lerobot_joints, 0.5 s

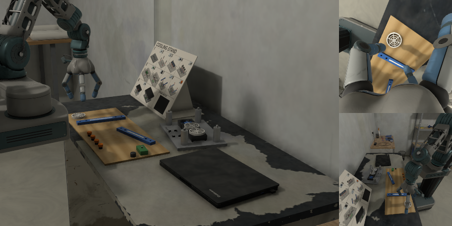R joints -94 67 26 113 0 40 48, 370 330 114, 0 -1 -100, 93 -36 1, 73, tips 0 -46 158, 124 0 138, 0 46 158, -124 0 138. Torso joints 579. Base. Camera -310 -1392 641, 51 80 -32, 84 -54 1
{"j1.pos": -94.4, "j2.pos": 67.1, "j3.pos": 26.3, "j4.pos": 113.2, "j5.pos": 0.4, "j6.pos": 40.4, "j7.pos": 48.2, "grip.pos": 46, "thumb_x.pos": 0.0, "thumb_y.pos": -46.2, "thumb_z.pos": 157.7, "index_x.pos": 123.9, "index_y.pos": 0.0, "index_z.pos": 137.9, "middle_x.pos": 0.0, "middle_y.pos": 46.3, "middle_z.pos": 157.8, "ring_x.pos": -124.1, "ring_y.pos": 0.0, "ring_z.pos": 137.9, "t1.pos": 578.7, "forward.pos": 0.0, "left.pos": 0.0, "turn_left.pos": 0.0}

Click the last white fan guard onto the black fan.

{"j1.pos": -98.7, "j2.pos": 67.6, "j3.pos": 27.7, "j4.pos": 111.1, "j5.pos": 0.4, "j6.pos": 41.2, "j7.pos": 52.4, "grip.pos": 46, "thumb_x.pos": 0.0, "thumb_y.pos": -47.0, "thumb_z.pos": 157.6, "index_x.pos": 123.7, "index_y.pos": 0.0, "index_z.pos": 138.2, "middle_x.pos": 0.0, "middle_y.pos": 47.2, "middle_z.pos": 157.6, "ring_x.pos": -124.1, "ring_y.pos": 0.0, "ring_z.pos": 138.0, "t1.pos": 579.0, "forward.pos": 0.0, "left.pos": 0.0, "turn_left.pos": 0.0}
